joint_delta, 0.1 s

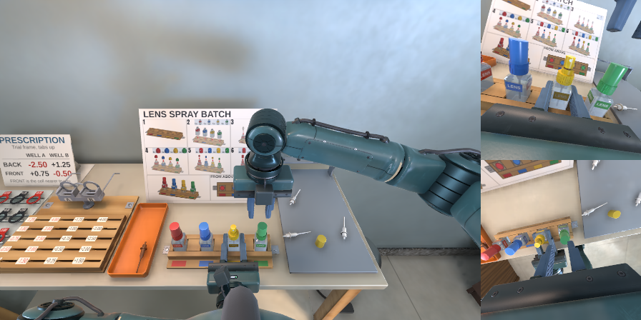R joints 75 23 -78 104 79 -100 79, 405 -43 965, -2 -1 -100, 1 -100 0, 27. L joints 28 18 -95 100 -59 -91 -81, 403 17 850, 100 2 -8, 2 -100 0, 31. Torso joints 425. Base. Head 0 40. Camera 114 0 1362, 76 0 -64, 0 -100 0

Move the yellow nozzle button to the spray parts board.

R498424486449484509525500 L500500500500500500499490 B500500500 E499500
